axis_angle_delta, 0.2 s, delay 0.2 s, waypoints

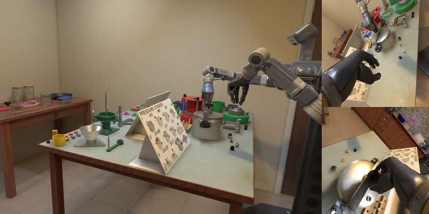R 532 13 219, 0 -1 -100, -19 98 -1, 25, tips 14 19 124, 15 75 125, 6 44 71, -10 40 62, -21 39 56. L 359 351 313, 0 0 -100, -62 79 0, 21, tips 15 -29 124, 24 -65 125, 6 -65 126, -10 -40 66, -22 -39 60. Base. Camera 369 1457 493, 32 -92 -21, -94 -33 4

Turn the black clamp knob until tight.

right position: 0.1 0.0 0.0; rotation: 0.00 0.00 -1.00 42.7; gripper: 1.1; thumb: 0.3 2.4 -0.5; index: 0.3 -2.4 -0.6; middle: 0.0 0.0 -0.4; ring: 0.0 0.0 -0.4; little: 0.0 0.0 -0.3
left position: 0.0 0.0 0.0; gripper: 2.1; thumb: 0.0 0.0 0.0; index: 0.0 0.0 0.0; middle: 0.0 0.0 0.0; ring: 0.0 0.0 0.0; little: 0.0 0.0 0.0
base: 0.0 0.0 0.0
